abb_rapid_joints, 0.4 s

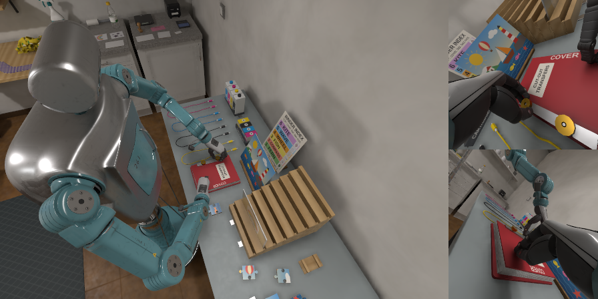R joints 41 27 -96 84 12 8 28, 321 55 37, 12 50 -86, 19 84 51, 0, tips 15 48 122, 24 52 126, 7 52 126. L joints 16 45 -51 108 15 -51 40, 391 201 47, 0 1 -100, -95 32 0, 19, tips 14 -31 124, 24 -64 125, 6 -65 125. Torso joints 476. Base. Camera 362 -462 1020, 6 59 -80, 100 -8 1
T_ROB_R: MoveAbsJ [40.6,26.6,-95.8,83.7,12.3,7.8,28.1], vmax, fine, tool0;
T_ROB_R: g_MoveTo 0.0;
T_ROB_R: Set_thumb [15.4,47.9,121.7];
T_ROB_R: Set_index [24.2,51.9,126.2];
T_ROB_R: Set_middle [6.7,51.8,125.7];
T_ROB_L: MoveAbsJ [15.7,44.8,-51.2,107.7,14.9,-50.7,40.1], vmax, fine, tool0;
T_ROB_L: g_MoveTo 18.6;
T_ROB_L: Set_thumb [14.1,-30.9,123.5];
T_ROB_L: Set_index [23.7,-64.1,124.9];
T_ROB_L: Set_middle [6.3,-65.0,125.2];
Set_torso [475.6];
Set_base [0.0,0.0,0.0];

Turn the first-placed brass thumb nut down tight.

T_ROB_R: MoveAbsJ [40.4,26.1,-96.2,82.5,12.3,7.8,28.1], vmax, fine, tool0;
T_ROB_R: Set_thumb [16.2,46.7,121.7];
T_ROB_R: Set_index [23.4,47.6,124.3];
T_ROB_R: Set_middle [6.0,47.4,123.7];
T_ROB_L: MoveAbsJ [38.5,52.5,-74.4,96.8,66.1,-30.8,-18.1], vmax, fine, tool0;
T_ROB_L: g_MoveTo 3.6;
T_ROB_L: Set_thumb [17.0,-44.5,119.7];
T_ROB_L: Set_index [22.7,-59.1,123.8];
T_ROB_L: Set_middle [6.3,-57.4,122.6];
Set_base [0.1,0.0,0.0];
